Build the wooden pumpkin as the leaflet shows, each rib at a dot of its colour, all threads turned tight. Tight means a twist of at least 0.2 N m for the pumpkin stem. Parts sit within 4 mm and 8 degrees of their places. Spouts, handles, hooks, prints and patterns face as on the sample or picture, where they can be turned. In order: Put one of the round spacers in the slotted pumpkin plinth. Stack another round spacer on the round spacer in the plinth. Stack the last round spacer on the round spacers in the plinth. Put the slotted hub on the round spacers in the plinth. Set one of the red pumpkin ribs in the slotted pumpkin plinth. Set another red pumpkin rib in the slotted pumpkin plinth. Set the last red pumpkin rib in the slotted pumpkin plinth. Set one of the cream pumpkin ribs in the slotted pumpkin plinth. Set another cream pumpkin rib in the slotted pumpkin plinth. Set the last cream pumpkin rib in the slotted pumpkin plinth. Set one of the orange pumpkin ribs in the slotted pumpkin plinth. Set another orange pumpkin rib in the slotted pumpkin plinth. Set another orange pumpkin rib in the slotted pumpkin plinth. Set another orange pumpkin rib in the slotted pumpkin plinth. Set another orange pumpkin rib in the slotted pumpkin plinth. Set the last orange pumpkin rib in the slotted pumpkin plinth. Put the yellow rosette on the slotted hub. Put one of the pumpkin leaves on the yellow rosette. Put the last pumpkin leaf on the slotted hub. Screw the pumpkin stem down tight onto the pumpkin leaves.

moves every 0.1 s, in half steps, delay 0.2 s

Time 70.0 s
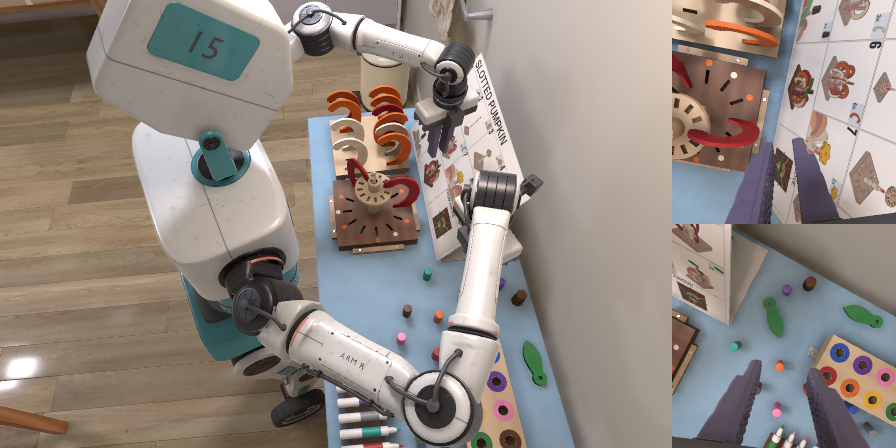C560 R556713346512599506541500409046e524660273 L548732428500600500591500541019e480666460

hold
hold
hold
L492502516500490500500
L484506536500476500500
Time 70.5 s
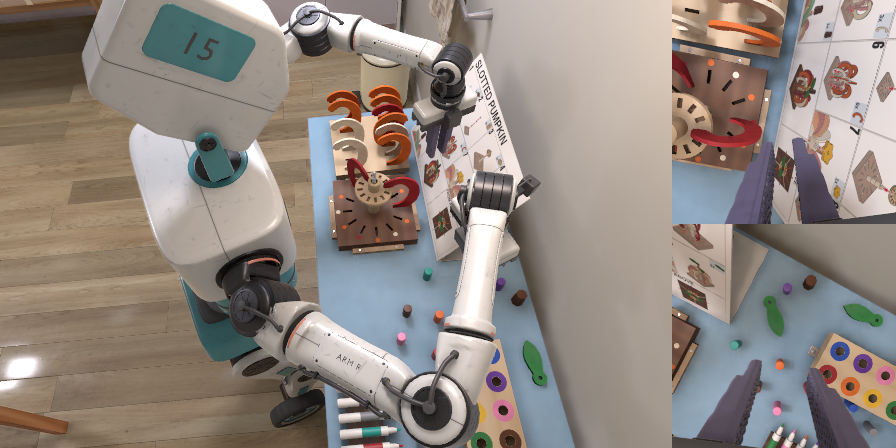C560 R555713346512599506541500409046e523660272 L547731428500600500591500541019e479666460

L473510558500462500500
L466512573500452500500
L461512582500446500500
L462512585499444502500
L462514585499444502500
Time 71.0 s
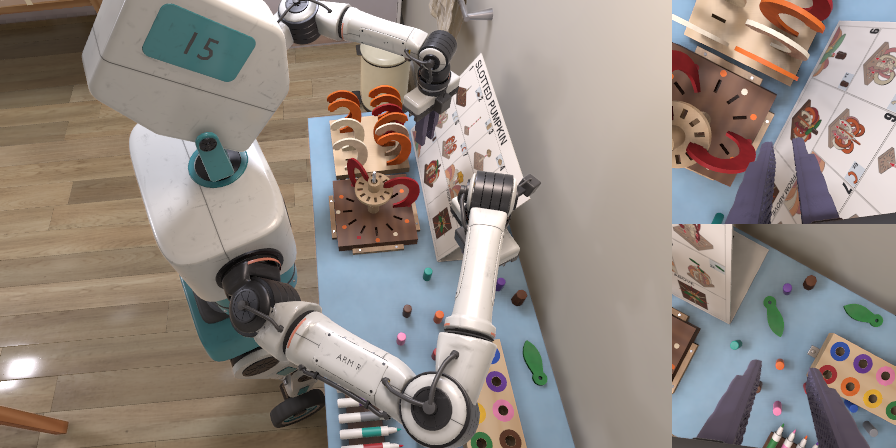C560 R556713346512599506541500409046e523660272 L541734442501600500573499568019e473666470

L460514584500444500500
L460512584502444501500
L460512584500446503500
L461514582499446502500
L464514576500450500500e456500529
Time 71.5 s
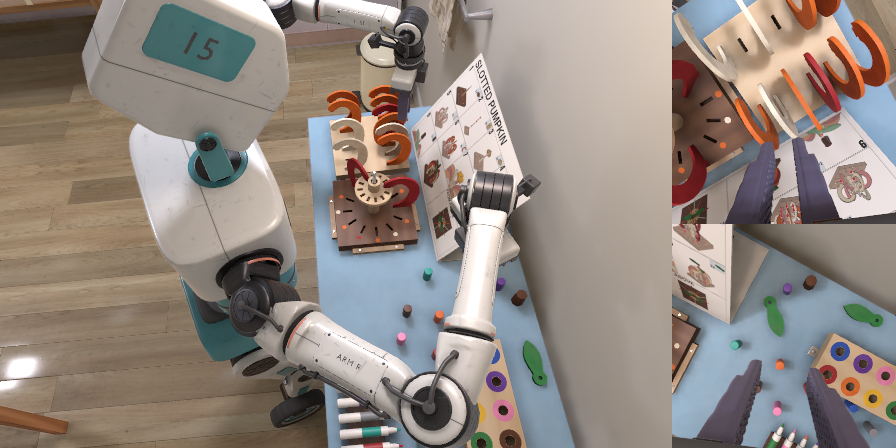C560 R555712346512599506541500409046e523660272 L530737465500600500527500596019e459667485

L473510558500462500500
L481504539500474500500
L491502521502486501500
hold
L500500500
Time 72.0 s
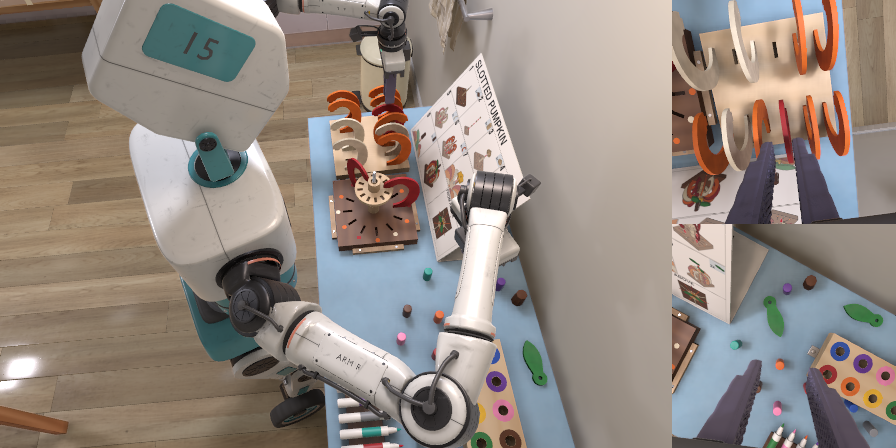C560 R556713346512599506541500409046e523660272 L522740482500600500491500600019e448668492

hold
hold
hold
L500514500
L500530500
L500542500
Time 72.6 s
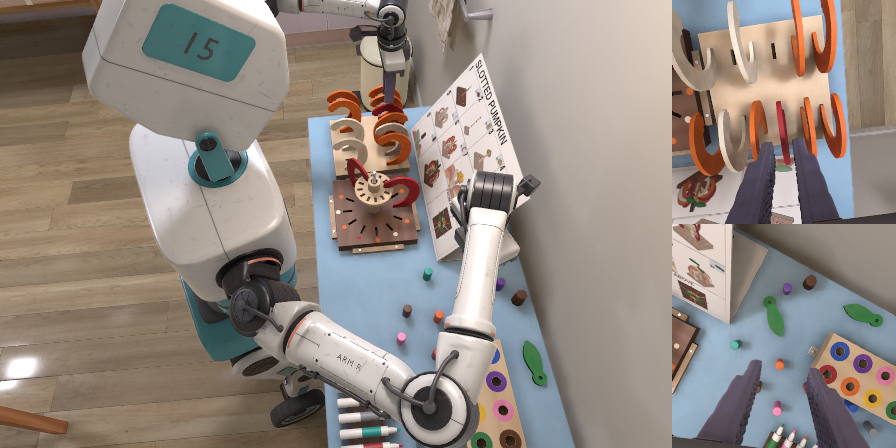C560 R556713346512599506541500409046e523660272 L522740482500600500490500600019e448668492

L500546500
L500540500
L500530500
L501518498
hold
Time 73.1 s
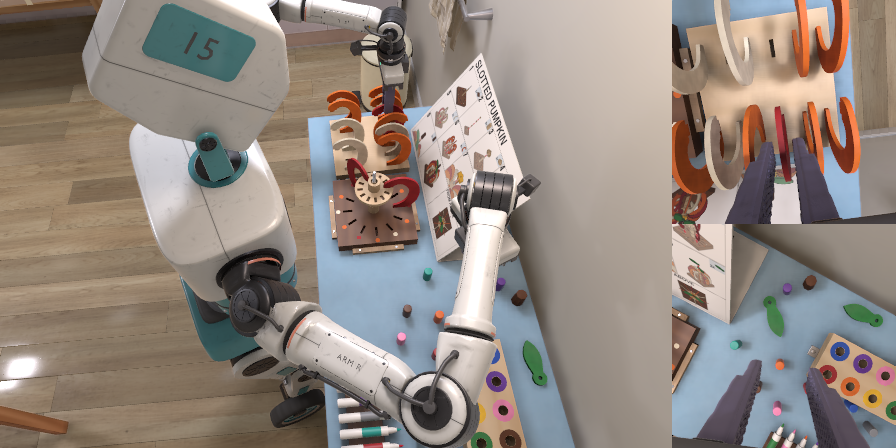C560 R556713346512599506541500409046e523660272 L522751482500600500490500600019e449673492

hold
hold
L499498502500500500481
hold
L500500500
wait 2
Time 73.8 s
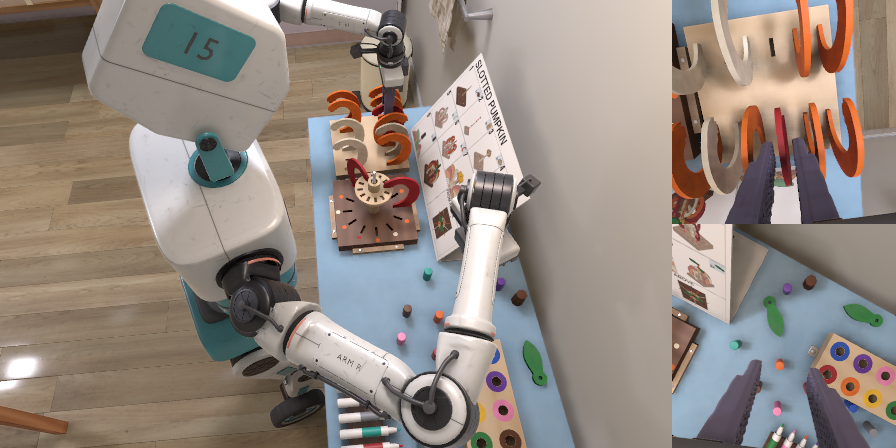C560 R556713346512599506541500409046e523660272 L522752482500600500490500600019e449674492

hold
hold
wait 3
L500478500
L500452500
L500424500
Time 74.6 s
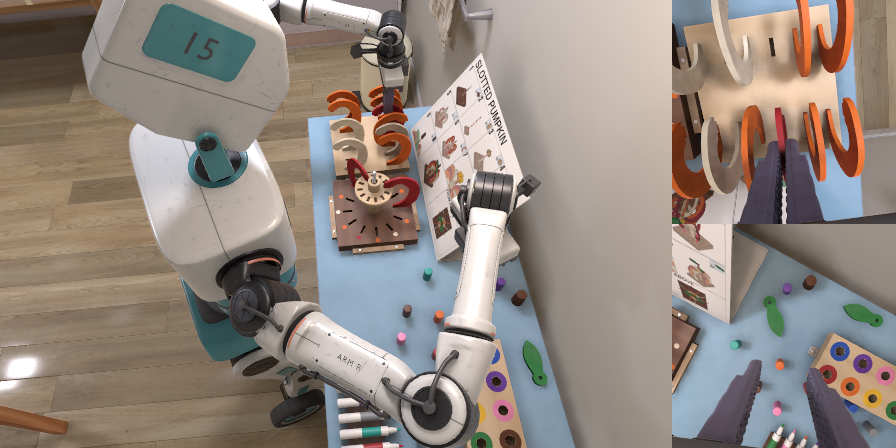C560 R556713346512599506541500409046e523660272 L522752482500600500490500600005e449674492

L498404499
L498396499
L499394494500504500500e503452487
L497396485500512500500e501452486
L493402471500522500500e503454484
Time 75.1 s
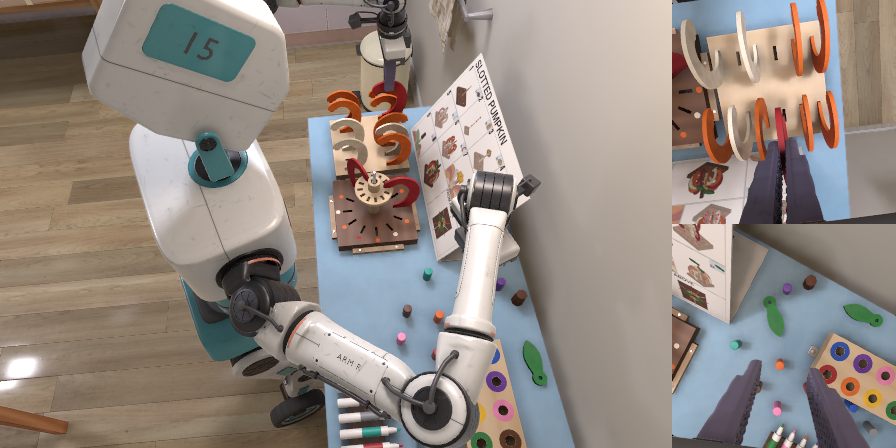C560 R556713346512599506541500409046e523660272 L522728482500600500491500600005e447666491

L488416451502538501500e505464484
L485430433500552503500e505470484
L482448424499558502500
L481462422499558502500
L481474422500558500500
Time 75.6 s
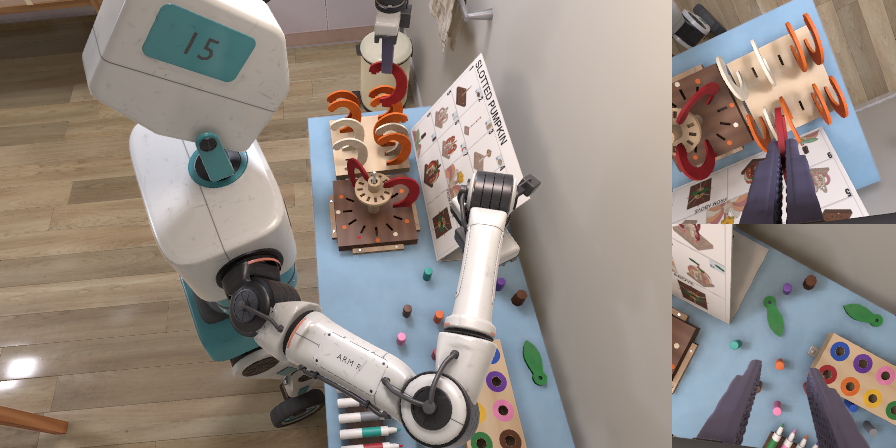C560 R556712346512599506541500409046e523660272 L519704469500600501525499597005e448654487

L482482421500560500500
L482488421499560502500
L482492421499560502500
L481498422497560500500
L481500422497558500500
